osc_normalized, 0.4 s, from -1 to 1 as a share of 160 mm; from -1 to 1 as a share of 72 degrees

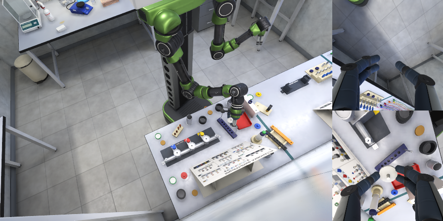R 539 -160 162, -1 0 -100, -72 69 1, 32, tips 0 -25 145, 12 25 147, -12 24 147. L 252 553 153, 9 18 -98, -51 86 11, 34, tips 0 26 145, 12 -25 146, -12 -25 146. Base. Camera 704 -709 1218, -42 25 -87, 66 74 -10

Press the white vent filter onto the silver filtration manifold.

[-0.055, -0.399, -0.161, 0.000, 0.005, -0.034, 0.72, 0.000, 0.000, 0.000, 0.000, 0.000, 0.000, 0.000, 0.000, 0.000, -0.001, -0.003, 0.002, 0.000, 0.000, 0.000, 0.46, 0.000, 0.000, 0.000, 0.000, 0.000, 0.000, 0.000, 0.000, 0.000, 0.000, 0.000, 0.000]
